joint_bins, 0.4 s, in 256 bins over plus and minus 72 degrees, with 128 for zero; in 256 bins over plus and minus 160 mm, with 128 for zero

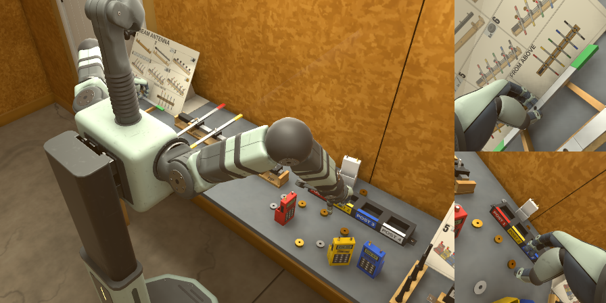R joints 170 46 -36 121 -3 2 -57, 407 -440 139, 1 0 -100, 100 2 1, 33, tips 13 17 104, 20 62 105, 5 62 105, -8 34 55. L joints 115 56 -14 61 -25 -20 -45, 488 600 39, -1 0 -100, -100 0 1, 9, tips 13 -28 103, 19 -50 105, 5 -50 104, -8 -34 51. Torso joints 781. Base. Camera -376 -762 1031, 55 53 -65, 68 -73 -2

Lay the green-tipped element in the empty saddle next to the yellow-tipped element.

128 128 128 128 128 128 128 103 128 128 128 128 128 128 128 128 128 128 128 128 154 118 109 153 126 130 119 0 127 133 131 129 125 129 128 125 130 128 128 126 128 128 128 128
